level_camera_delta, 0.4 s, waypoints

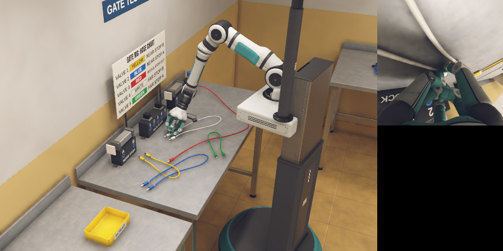R -104 1266 2024, -41 84 -37, -62 -55 -56, 17, tips 0 21 112, 12 -3 146, -15 -16 86, 3 -6 130, -13 -4 146. Base. Camera 2131, 0 52 86, 100 0 0

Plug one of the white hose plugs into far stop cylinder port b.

R500501500500500500513t500507488i482505488m503499507r509490484l518505488 B500500500
